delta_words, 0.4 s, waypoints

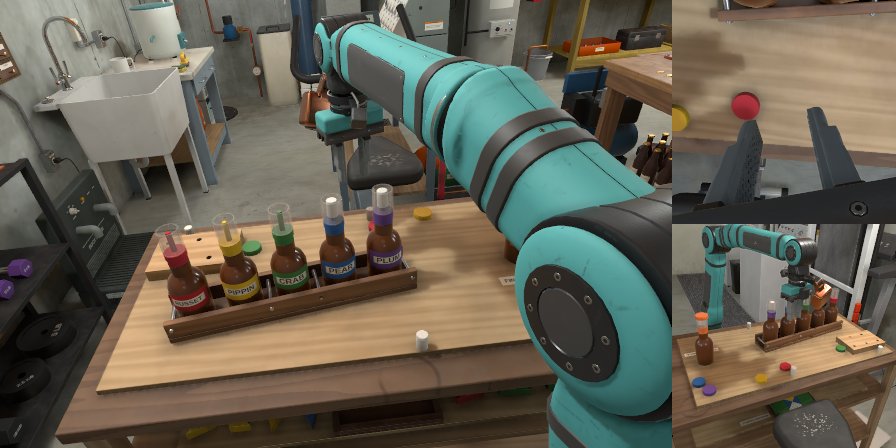R 1 361 704, 0 100 -1, -92 0 -39, 35. Camera 553, -5 56 83, 100 8 0

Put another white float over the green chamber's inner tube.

R right 33 down 109 away 103 cw 3
